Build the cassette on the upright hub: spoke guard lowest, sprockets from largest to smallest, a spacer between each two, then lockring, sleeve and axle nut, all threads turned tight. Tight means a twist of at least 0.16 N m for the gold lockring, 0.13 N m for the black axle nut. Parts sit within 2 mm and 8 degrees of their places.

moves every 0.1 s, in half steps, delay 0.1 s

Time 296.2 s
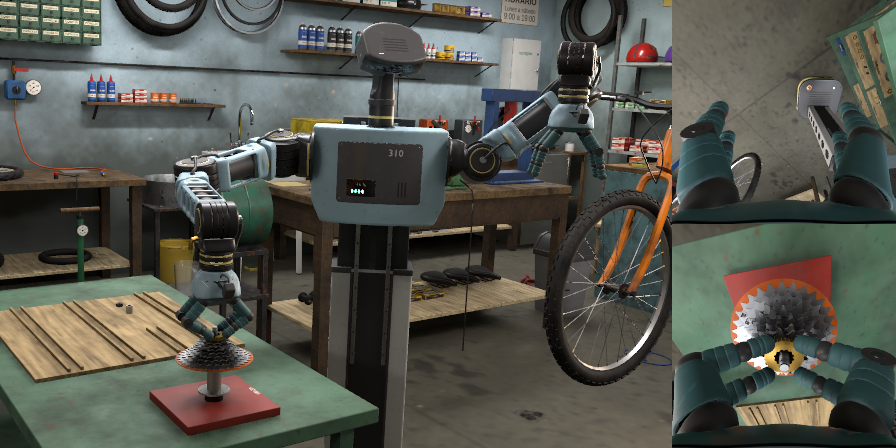C510 R448616594500600500403500476015t519485609i519516609m481517609r481483609e427553668 L617538647500600500400500503112t519566631i519434631m481434631r481566631e639499719

R499502503500638500500
R500502504500636500500
R500502504500636500500
R500502504500636500500
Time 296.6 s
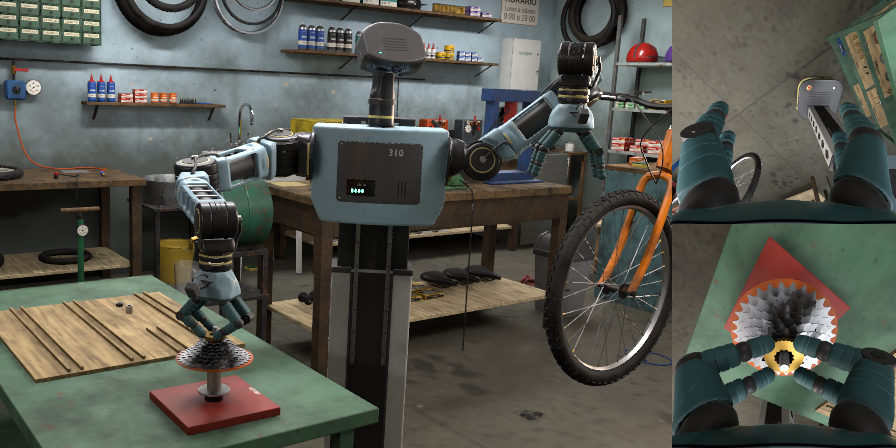C510 R448616594500600500415500553015t519485609i519516609m481517609r481483609e427553668 L616538647500600500400500503112t519566631i519434631m481434631r481566631e639499719

R500502504498636501500
R502502503498636501500
R502502503500636500500
R502502503500636500500
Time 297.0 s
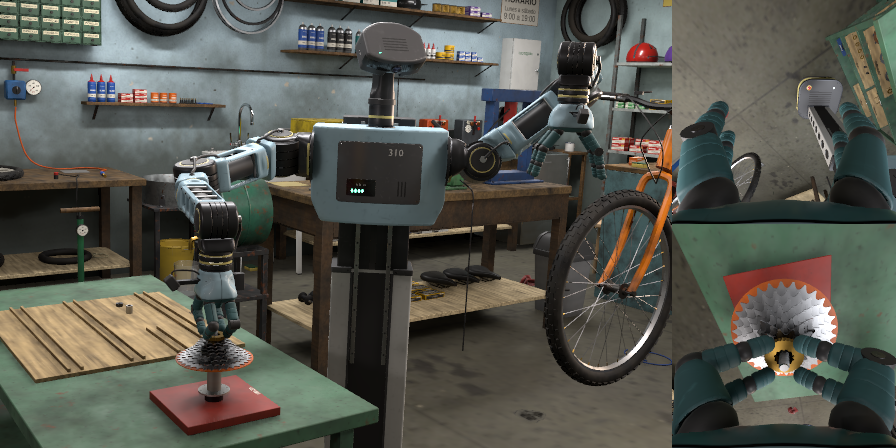C510 R448616594500600500487500599015t519485609i519516609m481517609r481483609e427554668 L616538647500600500400500503112t519566631i519434631m481434631r481566631e639499719

R502502503500636500500
R502502503500636500500
R501502502500636500500
R501502502500636500500
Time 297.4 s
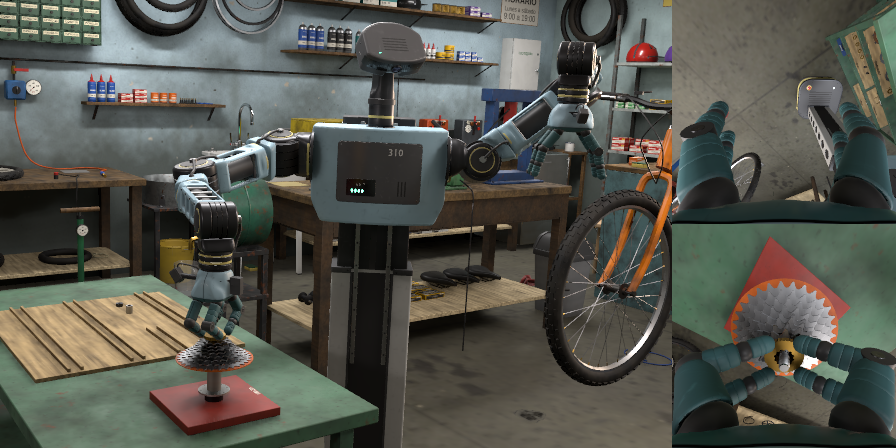C510 R448616594500600499553500585015t519485609i519516609m481517609r481483609e427555668 L616538647500600500400500503112t519566631i519434631m481434631r481566631e639499719

R501502502500636500500
R501502502502636499500
R501502502502636499500
R501502502502636499500
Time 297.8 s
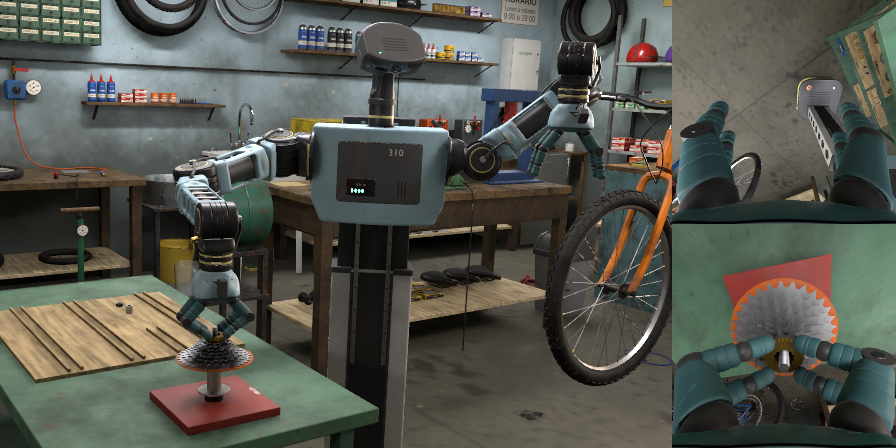C510 R448616594500600500597500523015t519485609i519516609m481517609r481483609e427556668 L616538647500600500400500503112t519566631i519434631m481434631r481566631e639499719

R501502502500636500500
R501502502500636500500
R500502500500636500500
R500502500500614500500
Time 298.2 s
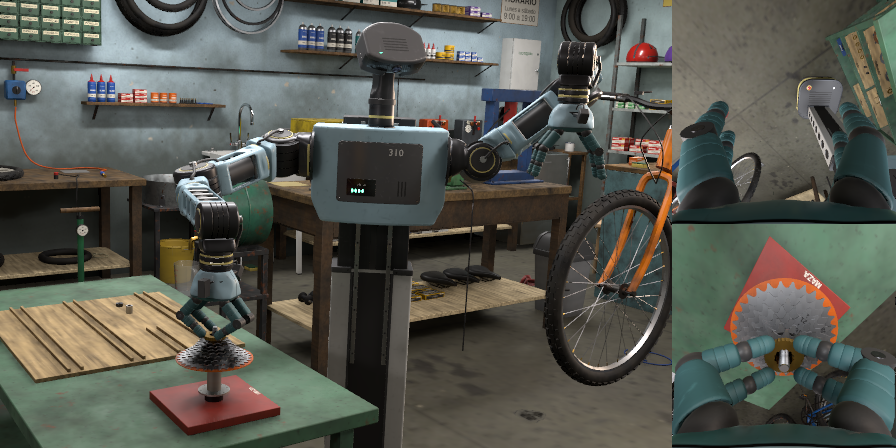C510 R448617594500600500585500447015t519485609i519516609m481517609r481483609e428557668 L617538647500600500400500503112t519566631i519434631m481434631r481566631e639499719

R500500500500572500500
hold
hold
hold
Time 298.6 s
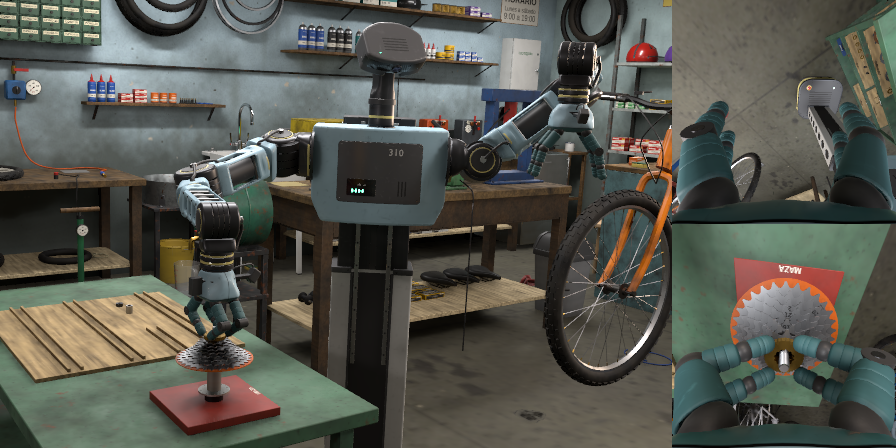C510 R448617594499600500564500423015t519485609i519516609m481517609r481483609e428557668 L617538647500600500400500503112t519566631i519434631m481434631r481566631e639499719

hold
Rt500503498i500496498m500494497r500506496
Rt500501499i500499499m500498499r500502499
Rt500499500i500501500m500501500r500499500
Rt500497500i500504500m500504500r500497500
Rt500495500i500505500m500505500r500495500
Rm500503500
R499500503t500497500r500498500
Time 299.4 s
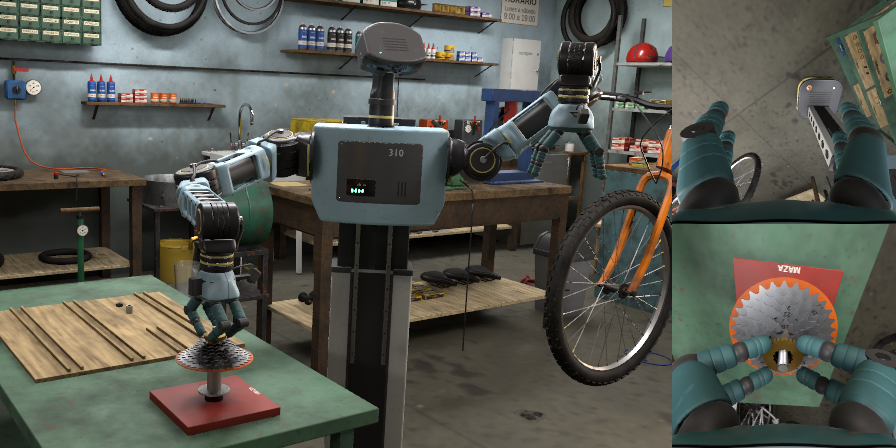C510 R448617594499600500564500423024t519480609i519520609m481521609r481479609e428557668 L617538647500600500400500503112t519566631i519434631m481434631r481566631e639499719

hold
R500500504500492500500i500501500
R499500503500454500500
R499500503500410500500
R499498503500378500500
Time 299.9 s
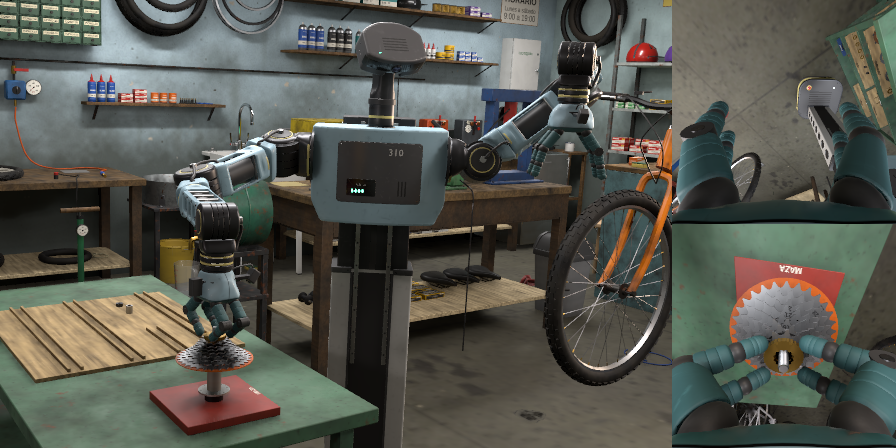C510 R448617594499600500574500432026t518479609i519521609m481521609r481478609e428557668 L617538647500600500400500503112t519566631i519434631m481434631r481566631e639499719

R499498503500364500500
R499498503500360500500
R501498502500358500500
R501498502500358500500
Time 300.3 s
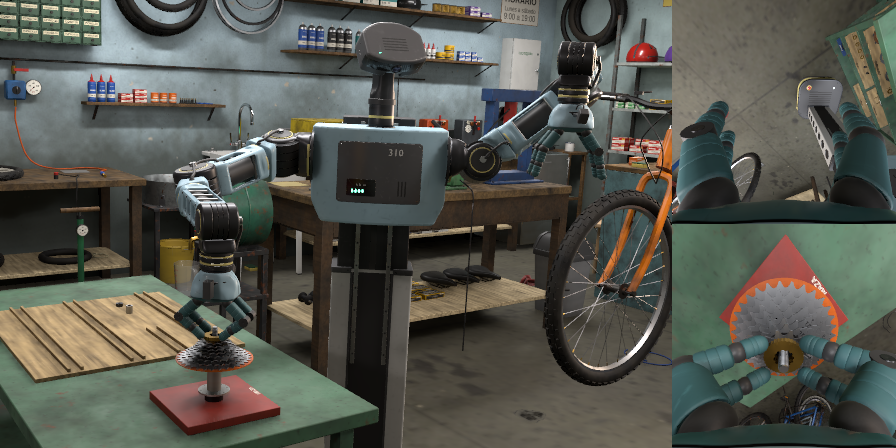C510 R448617594500600500600500503026t518479609i519521609m481521609r481478609e428556668 L616538647500600500400500503112t519566631i519434631m481434631r481566631e639499719

R501498502500358500500
R499500503500358500500
R499500503500358500500
R498500501500358500500
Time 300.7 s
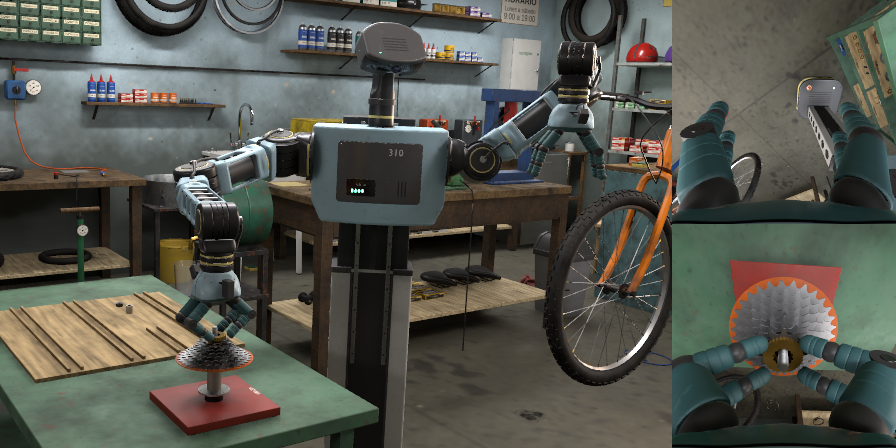C510 R448617594500600500566500575026t518479609i519521609m481521609r481478609e428556668 L617538647500600500400500503112t519566631i519434631m481434631r481566631e639499719

R498498501500358500500
R499498503500358500500
R499498503500358500500
R499498503500358500500
